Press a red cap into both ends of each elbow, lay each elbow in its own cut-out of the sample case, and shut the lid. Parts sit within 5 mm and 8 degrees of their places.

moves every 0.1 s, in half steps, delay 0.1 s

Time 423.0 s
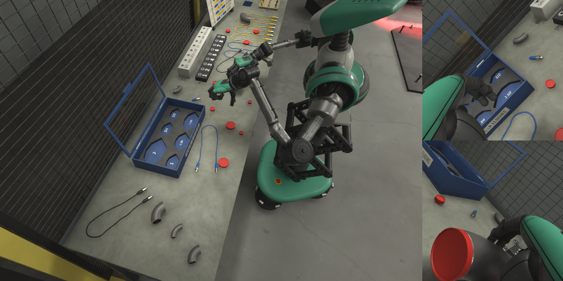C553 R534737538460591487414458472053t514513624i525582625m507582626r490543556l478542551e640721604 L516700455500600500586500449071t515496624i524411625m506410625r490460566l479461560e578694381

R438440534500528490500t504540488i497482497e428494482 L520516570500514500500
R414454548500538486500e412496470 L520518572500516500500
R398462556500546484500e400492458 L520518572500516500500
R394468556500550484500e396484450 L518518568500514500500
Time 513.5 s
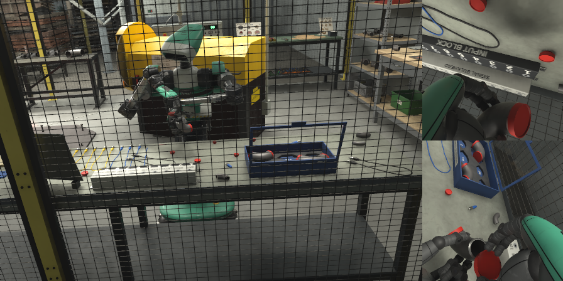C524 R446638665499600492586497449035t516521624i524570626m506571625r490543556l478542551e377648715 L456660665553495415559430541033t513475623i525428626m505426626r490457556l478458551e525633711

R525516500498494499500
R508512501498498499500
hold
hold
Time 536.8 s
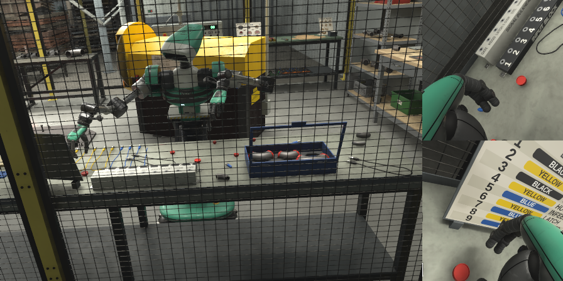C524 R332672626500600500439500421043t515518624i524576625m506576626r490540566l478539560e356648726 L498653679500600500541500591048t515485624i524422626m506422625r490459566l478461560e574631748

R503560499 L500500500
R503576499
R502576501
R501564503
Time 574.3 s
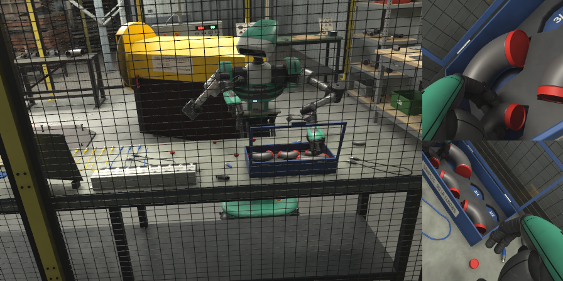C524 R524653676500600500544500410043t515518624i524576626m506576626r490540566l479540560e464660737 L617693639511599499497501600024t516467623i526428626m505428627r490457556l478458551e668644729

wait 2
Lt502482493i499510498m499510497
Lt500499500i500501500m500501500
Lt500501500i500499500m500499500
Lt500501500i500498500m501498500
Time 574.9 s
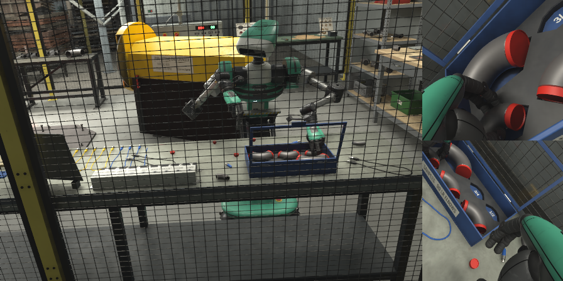C524 R524653676500600500544500410043t515518624i524576626m506576626r490540566l479540560e464660737 L617694640511599499497501600026t516469623i526428626m505428628r490457556l478458551e668644729

Lt500500499i500497500m500498500
Lt500501500i500496500m500497500
Lt500508501i499494500m500497499r500502504l500501503
Lt500510501i498496499m501500498
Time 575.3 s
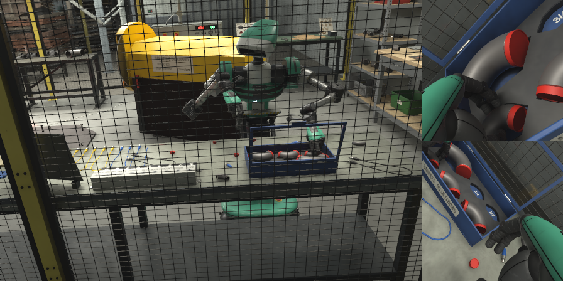C524 R524653676500600500544500410043t515518624i524576626m506576626r490540566l479540560e464660737 L617694640511599499497501600032t516472623i526425626m505424628r490457556l478458551e668644729

Li498498499m501502498r500502507l501502506
Lt499503500i498500499
Li498501499r500500504l500500503
L500498500i499501500m500501500r500500503l500500503
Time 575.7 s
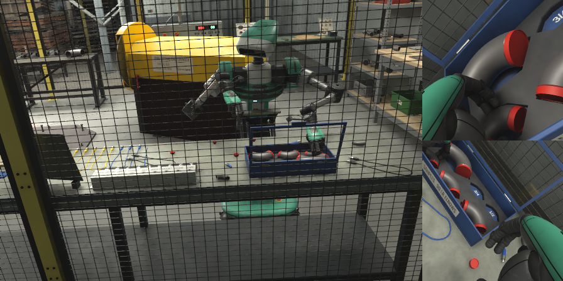C524 R524653676500600500544500410043t515518624i524576626m506576626r490540566l479540560e464660737 L617694640511599500497501600041t515480624i524423625m506425626r490459563l479461557e668644729

Lt500495500i500502500m500503499
L500496500t501483497i500507499m500509497r500500499l501500499
L500494500t500501500i501501500m501500500r500500501l501500501
L499488502i501501501m500498501
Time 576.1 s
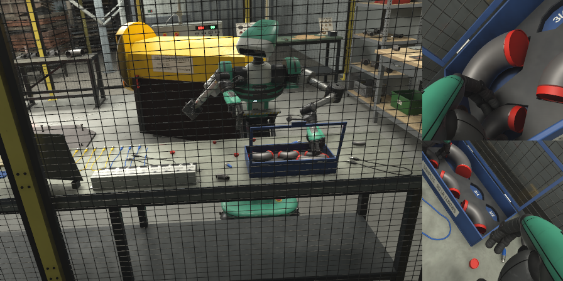C524 R524653676500600500544500410043t515518624i524576626m506576626r490540566l479540560e464660737 L617694640511599500497501600029t515472623i523427624m506429624r490459564l479460558e668644729

L497474501t500509501i501499501m500497501
L496458501t500504501
L499440502t500501501
L505424504
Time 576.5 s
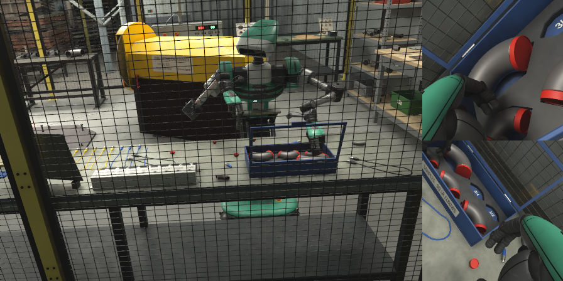C524 R524653676500600500544500410043t515518624i524576626m506576626r490540566l479540560e464660737 L617689640511599499497501600039t515481624i524426625m506426625r490459566l479461560e668642728

L523422512502504501500t500499500
L547434524501508503500e539468529
L572456536501510503500
L594478547501512504500
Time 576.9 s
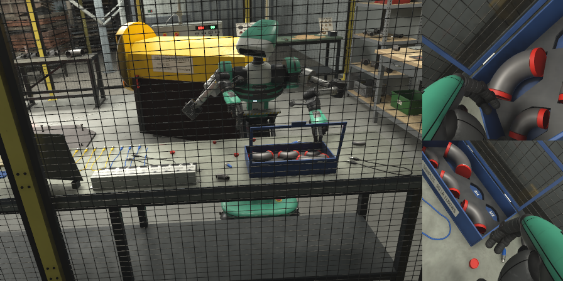C524 R524653675500600500544500410043t515518624i524576626m506576626r490540566l479540560e464660737 L622673642511599499500501600039t515480625i524426625m506426625r490459566l479461560e673636731

L605492551503516505500
L607500554503516505500
L607502554503516505500
L607502554502516507500
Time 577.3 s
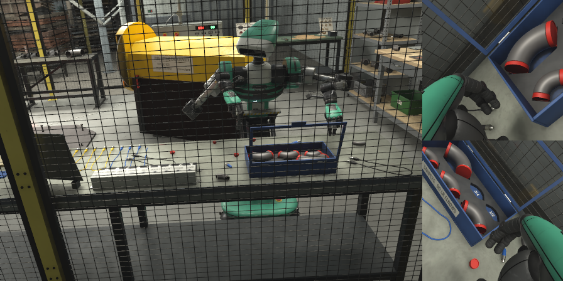C524 R525653676500600500544500410043t515518624i524576626m506576626r490540566l479540560e464660737 L643671652508600499510500599039t515480625i524426625m506426625r490459566l479461560e686633749

L607500552502516507500
L607500552503514505500
L607500554501514504500
L605502553501514504500
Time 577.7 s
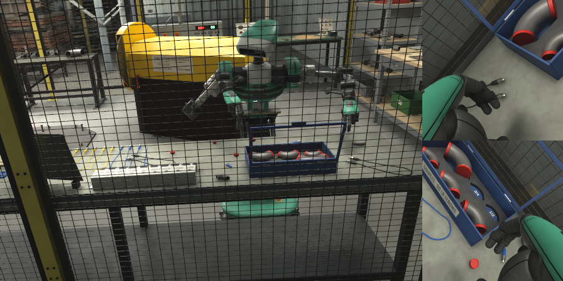C524 R524653676500600500544500410043t515518624i524576626m506576626r490540566l479540560e464660737 L665671663504600500522500598039t515480625i524426625m506426625r490459566l479461560e693628768

L589502544501514504500
L563500531501510503500
L538500519502506501500
L516500507502502501500
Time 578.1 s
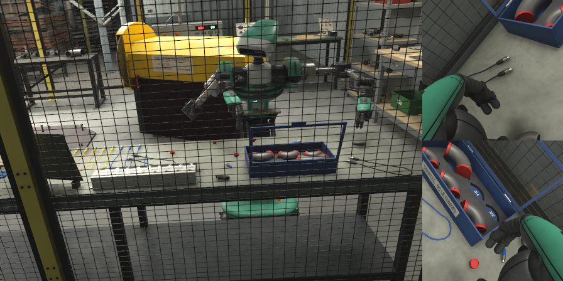C524 R525653676500600500544500410043t515518624i524576626m506576626r490540566l479540560e464660737 L684671672501600499531501595039t515480625i524426625m506426625r490459566l479461560e695623779

hold
L498500499
hold
hold
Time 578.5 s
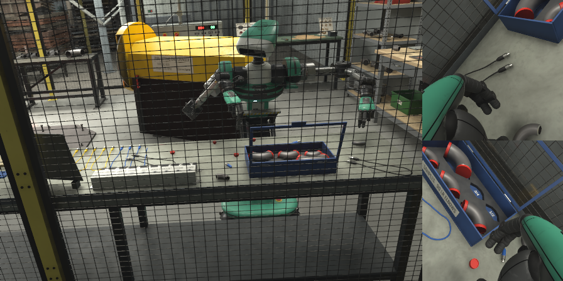C524 R524653676500600500544500410043t515518624i524576626m506576626r490540566l479540560e464660737 L686671673500600500531500595039t515480625i524426625m506426625r490459566l479461560e695623779

L497516501t500497500i500503500m500503500
L497536501t500493499i499504499m500503499r500500499l500500499
L498560499t500498500i500502500m500502500r500501500
L498576499t500493498i499504499m500504499r500500499
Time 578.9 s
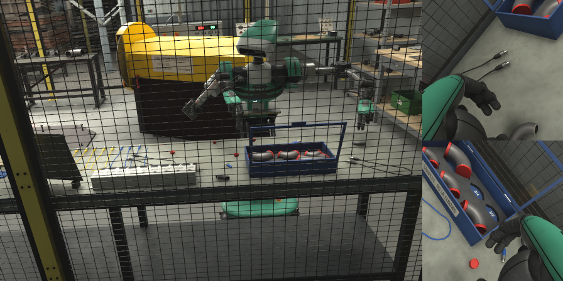C524 R524653676500600500544500410043t515518624i524576626m506576626r490540566l479540560e464660737 L686676673500600500531500595032t515476624i524429625m506429625r490459566l479461560e695623779

L498578499t500502500i500500501m500501500r500500501
L499568502
L499554502l500500501
L499546502
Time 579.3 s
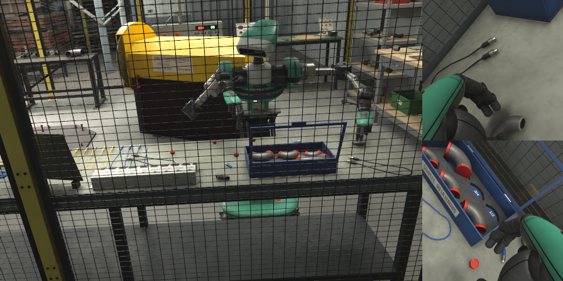C524 R524653676500600500544500410043t515518624i524576626m506576626r490540566l479540560e464660737 L685693674500600500531500595032t515477624i523429626m506430625r490460567l479461559e694625777

L500532500
L500520500r500500499
L500508500
hold
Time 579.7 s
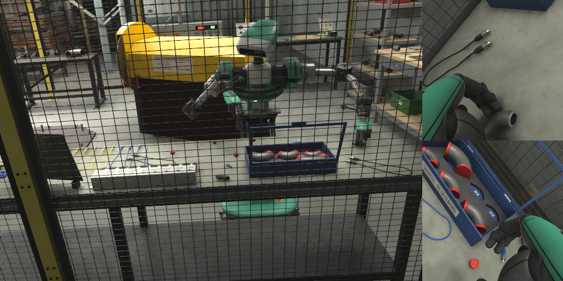C524 R524653676500600500544500410043t515518624i524576626m506576626r490540566l479540560e464660737 L685698674500600500531500595032t515477624i523429626m506430625r490460566l479461560e694626776

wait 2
L498496499
L498492499
L500492500
hold
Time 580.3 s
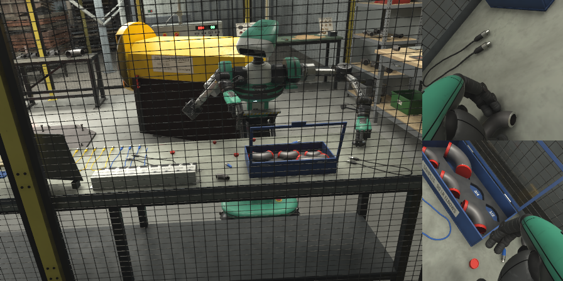C524 R524653676500600500544500410043t515518624i524576626m506576626r490540566l479540560e464660737 L685698674500600500531500595033t515477624i523429626m506430625r490460566l479461560e694626776

hold
hold
Lt500496500i500507499m500504500
hold
Lt500496500i500506499m500504500
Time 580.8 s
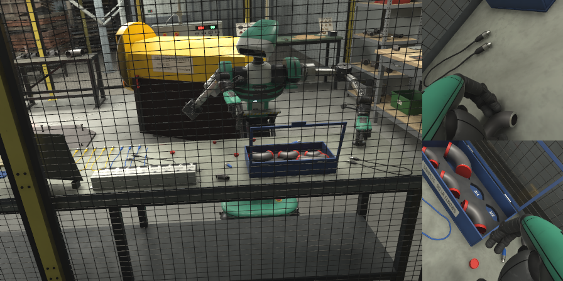C524 R524653676500600500544500410043t515518624i524576626m506576626r490540566l479540560e464660737 L685697674500600500531500595026t515474624i524435625m506433625r490460566l479461560e694626776

Lt500496500i500504500m500504500
Li500504500m500504500
Lt500497500i500504500m500504500
Lt500496500i500505500m500504500
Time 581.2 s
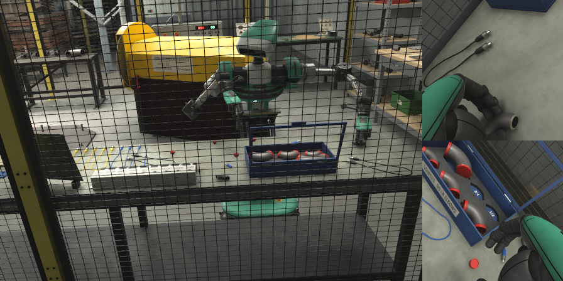C524 R524653676500600500544500410043t515518624i524576626m506576626r490540566l479540560e464660737 L685697674500600500531500595019t515471624i524438625m506437625r490460566l479461560e694626776

Lt500499500i499500500m500499500
Lt501490497i499504498m500504498r500500499l500500498
Lt502479493i498509496m499509496r500500497
Lt503473489i498514495m499513494l501500497
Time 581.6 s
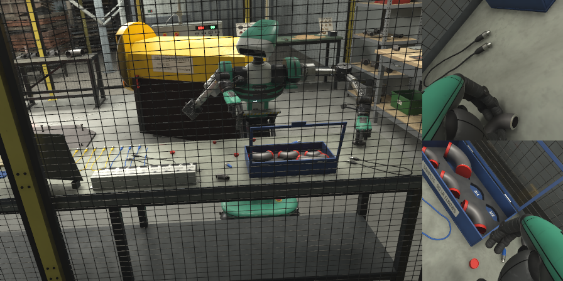C524 R524653676500600500544500410043t515518624i524576626m506576626r490540566l479540560e464660737 L685697674500600500531500595016t515469624i523439625m506438625r490460565l479461559e694626776

Lt502475490r500500497
Lt502475490i498514495r500500497l501499497
Li498515495r500500497
Lr500500497l500500498
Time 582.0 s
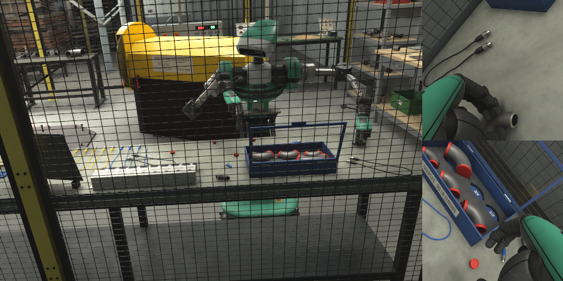C524 R524653676500600500544500410043t515518624i524576626m506576626r490540566l479540560e464660737 L685697674500600500531500595014t515468623i523439625m506439624r490460561l479460556e694626776

Lr500500497l500500498
hold
Lr500499498l500499498
hold
R501502503500496500500t500505500i500494500m500494500 L500492500
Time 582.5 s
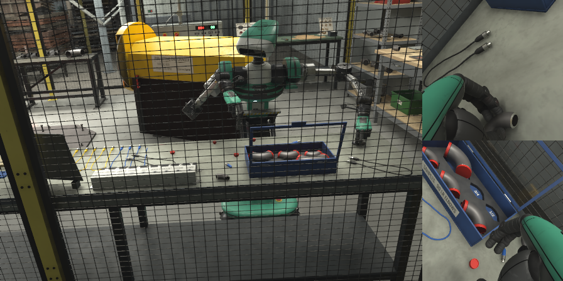C524 R524653676500600500544500410043t515518624i524576626m506576626r490540566l479540560e464660737 L685697674500600500531500595014t515468624i524440625m506439624r490460558l479460553e694626776

R503508505500490500500 L500480500r499499499l500499499
R507518511500480500500t500505500 L498460499
R510528516500470500500t500504499i500497499m500497499 L496438501
R511534518498462499500t501513497i499493498m500494497r500500498l500500498 L482426503i497515494r500499499l500500499
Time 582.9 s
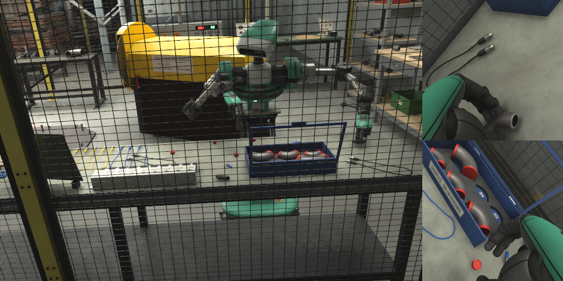C524 R526656677500600500553500415033t515523624i524570626m506570626r490540566l479540560e463662739 L685692673500600500531500595014t515468624i524440625m506439624r490458557l478458552e695625778

R513536519498460499500t499500500i499500500m501500500r499500500l500499500 L461424502500502500500
R513536519500460500500t499497501i500502501m500502501 L434430502500504500500
R513536519500460500500r500500501l500500501 L406442503
R513536517500460500500 L387452503500504500500
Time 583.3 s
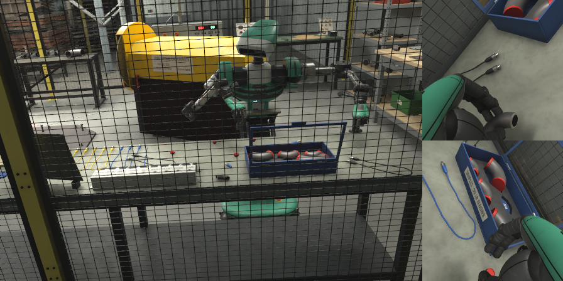C524 R528663681500600500573500432028t515526624i523569625m507569625r490540566l479539559e462665743 L677678674500600500533500595014t515468624i523440625m506439624r490458556l478458551e695623779

R513538519500460500500 L379454503500504500500
R511532516501466498500 L379456505502504501500
R507522511501474498500 L379456505501506503500
R504512506500484500500 L379456505499506502500e492514441
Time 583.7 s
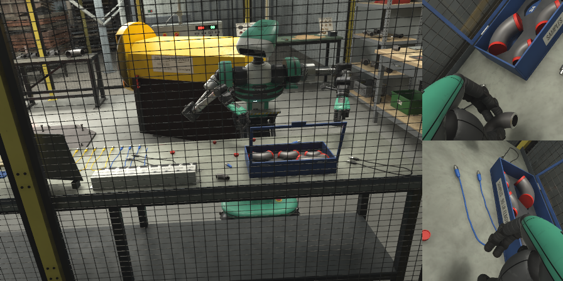C524 R531671684500600500591500458031t515524624i524570626m506570625r490540566l479539560e462667746 L649667675501600500536500593014t515468624i523440625m506439624r490458556l478458551e694626772

L379456505500504500500
L380456505500504500500
L380458505502506501500
L398462503
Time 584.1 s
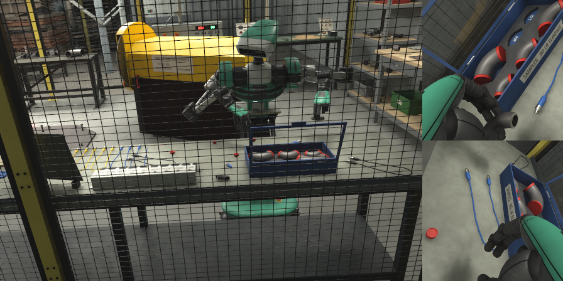C524 R532672685500600500593500462031t515524624i524570626m506570625r490540566l479539560e462668745 L627659676501600500538500592014t515468624i523440625m506439624r490458556l478458551e691628761

L427472504499502502500
L457484503499502502500
hold
hold
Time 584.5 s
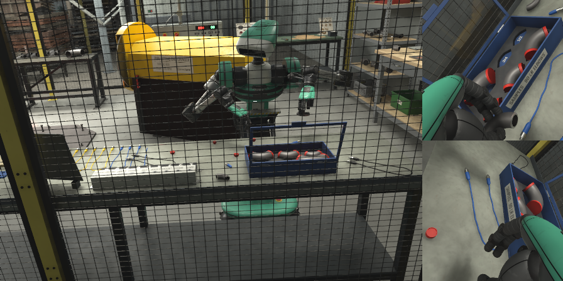C524 R531672685500600500592500462031t515524624i524570626m506570625r490540566l479539560e462668745 L610653677500600500541500591014t515468624i523440625m506439624r490458556l478458551e686630747

hold
hold
B499499495
Lt501476491m500511496r500499500 B498494482
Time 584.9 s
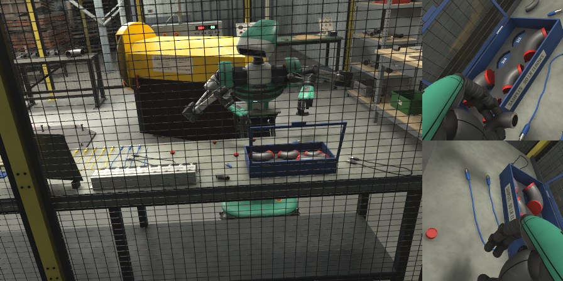C524 R531672685500600500592500462031t515524624i524570626m506570625r490540566l479539560e462668746 L610653677500600500541500591014t515468624i523440625m506439624r490458556l478458551e685630747

B496487464
L493498502499500497500 B494481450
L489496503 B492478442
B492478441
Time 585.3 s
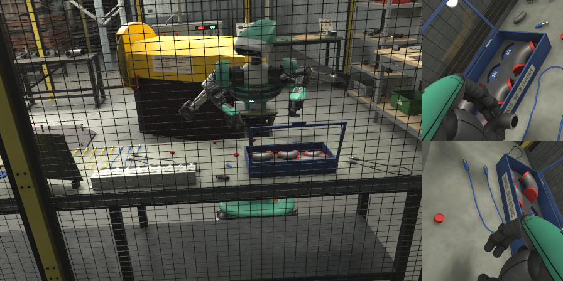C524 R517672690500600500588500453031t515524624i524570626m506570625r490540566l479539560e454668757 L594653675500600500549500587014t514468624i523440625m507439625r490457556l478458551e676630738

B493481447
B495486461
B498493479
Lt504476491m499512494
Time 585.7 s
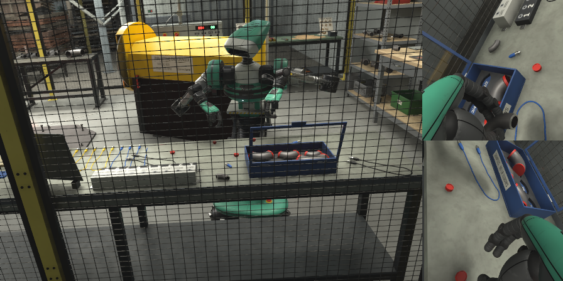C524 R493672702501600500580499440031t515524624i524570626m506570625r490540566l479539560e441668778 L567653676501600499562500579014t514468624i523440625m507438625r490457556l478458551e658630725

hold
hold
hold
hold
